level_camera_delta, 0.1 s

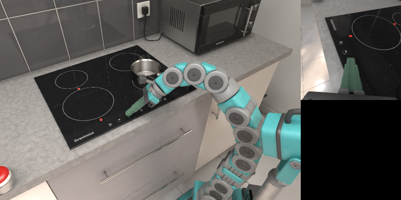R -82 611 622, -72 69 -9, -12 -1 99, 0. Camera 1545, 0 66 75, 100 0 0

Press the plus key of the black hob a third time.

R500494500500500500500
